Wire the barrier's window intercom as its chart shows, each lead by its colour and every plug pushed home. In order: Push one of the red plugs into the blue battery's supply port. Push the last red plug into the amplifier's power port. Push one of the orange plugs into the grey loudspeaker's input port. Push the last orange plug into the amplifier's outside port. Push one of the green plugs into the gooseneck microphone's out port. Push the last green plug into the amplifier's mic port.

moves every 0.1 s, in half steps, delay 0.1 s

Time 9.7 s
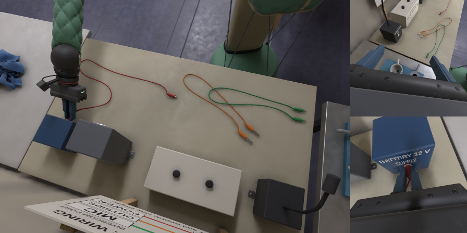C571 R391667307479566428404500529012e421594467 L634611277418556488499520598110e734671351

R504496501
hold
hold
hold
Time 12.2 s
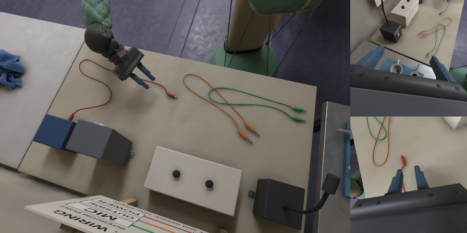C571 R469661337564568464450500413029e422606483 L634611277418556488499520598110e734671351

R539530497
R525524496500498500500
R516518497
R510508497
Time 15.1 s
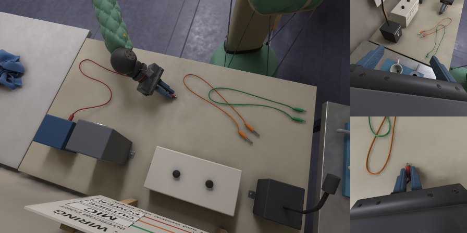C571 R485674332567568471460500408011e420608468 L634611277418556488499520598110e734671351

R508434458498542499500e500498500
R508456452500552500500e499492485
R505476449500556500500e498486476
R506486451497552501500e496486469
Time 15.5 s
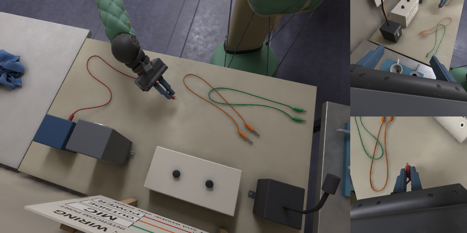C571 R486662323556569454436501423011e420607469 L634611277418556488499520598110e734671351

R507496456497550501500
R505496455498550499500
R506498460500548500500
R506496460500548500500
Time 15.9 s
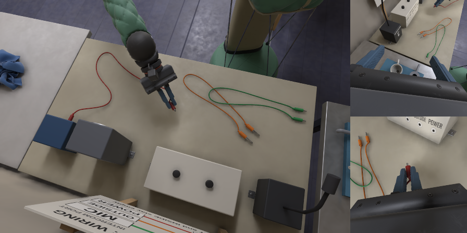C571 R487661312532568434410500456011e419604461 L634611277418556488499520598110e734670352

R504496459500550500500
R503494454500554500500
R503494454499558502500e499534404
R502498452499558502500
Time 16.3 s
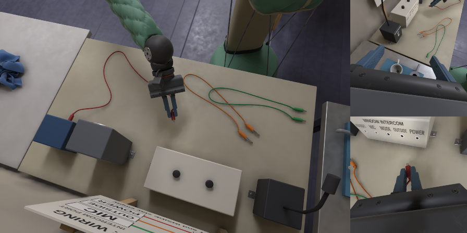C571 R487661304510568428401501487011e418607452 L634611277418556488499520598110e734670352

R500504451499550502500
R497510453500540500500
R494520456500526500500
R492524461500514500500
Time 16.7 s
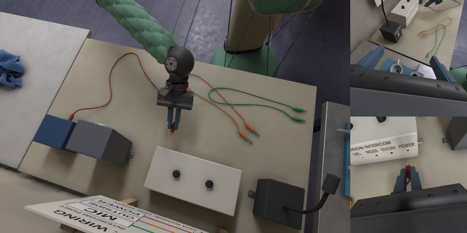C571 R487662291482568429403501525011e420614429 L634611277418556488499520598110e734671351

R493518472
R495512483
R498504493
hold
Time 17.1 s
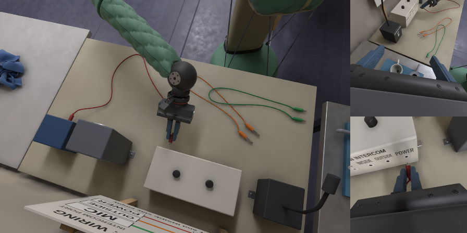C571 R485667286479568430404501529011e421615425 L634611277418556488499520598110e734671351

hold
hold
R501496498
R498498493502500501500
R498498489
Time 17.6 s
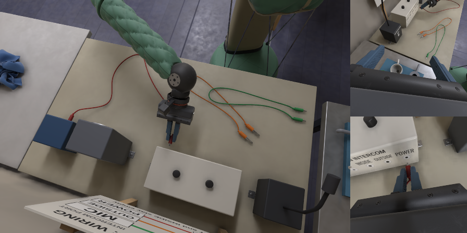C571 R485667285479568430404501529011e421615424 L634611277418556488499520598110e734671351

R498496489
R500496489
R499496491
R499496491
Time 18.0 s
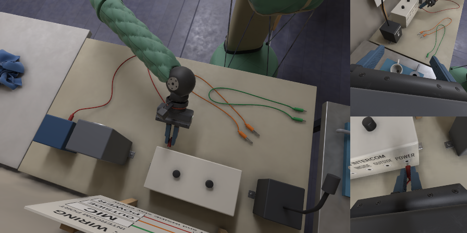C571 R484667282479569430404500529011e421616422 L634611277418556488499520598110e734671351

R498496493
R499496491497500501500
R497496490
R496496488
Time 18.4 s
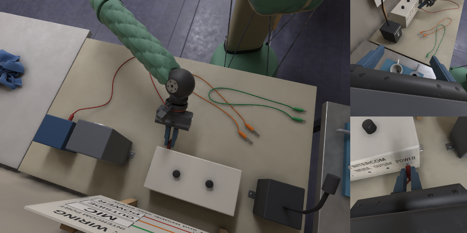C571 R483667280479568430404500529011e421616421 L634611277418556488499520598110e734671351

R496496486497498501500
R495496483
R495496483
hold
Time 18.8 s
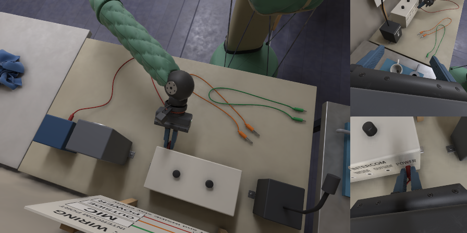C571 R483667279480569430404500528011e422616420 L634611277418556488499520598110e734671351

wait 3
R496496486
hold
R497498484496500501500
hold
hold
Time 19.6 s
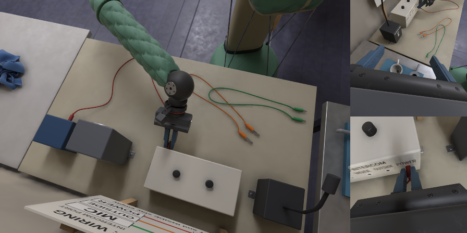C571 R483667279480570431404500528011e422616419 L634611277418556488499520598110e734671351

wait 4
R498498482
hold
hold
hold
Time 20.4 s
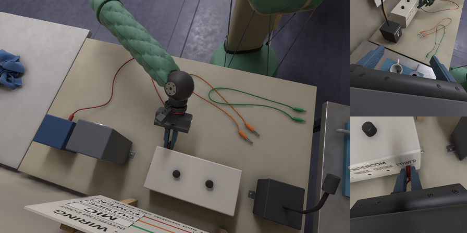C571 R483667279480570431404500528011e422616419 L634611277418556488499520598110e734671351

hold
R496496482
hold
R496494482
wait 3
R499496491
R503496503
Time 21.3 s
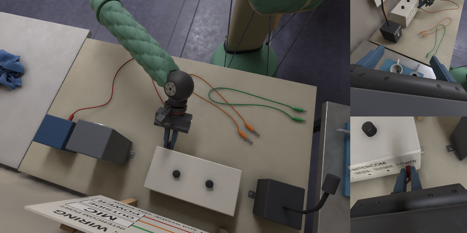C571 R483667279480570432404500528011e422616419 L634611277418556488499520598110e734671351

R502496505
hold
hold
hold
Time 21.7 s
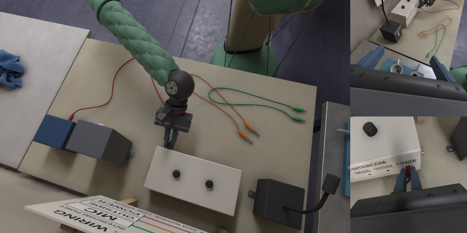C571 R483667279479568430404500528011e421616420 L634611277418556488499520598110e734671351

hold
hold
R503494503500500500517
hold
hold
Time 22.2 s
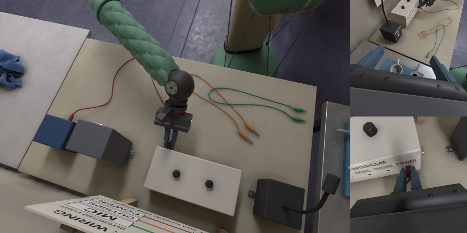C571 R483667279479568430404500528026e421616420 L634611277418556488499520598110e734671351

R500496500
hold
hold
hold
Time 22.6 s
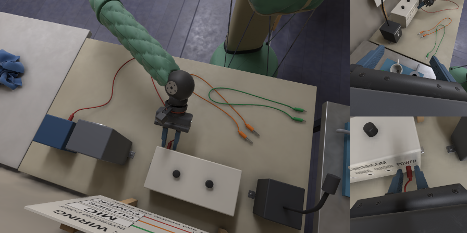C571 R483667279479568430404500528028e421616420 L634611277418556488499520598110e734671351

hold
R507472522
R520450541500496500500
R547444554500482500500
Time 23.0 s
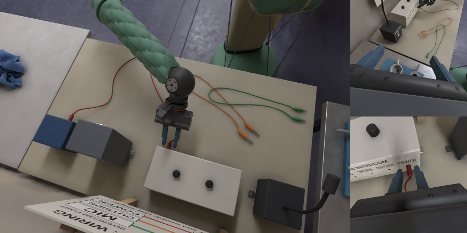C571 R485662283480568429404500527028e421615424 L634611277418556488499520598110e734671351

R578452557498466499500
R599468551498452499500
R608488542498444499500
R608500536498442499500
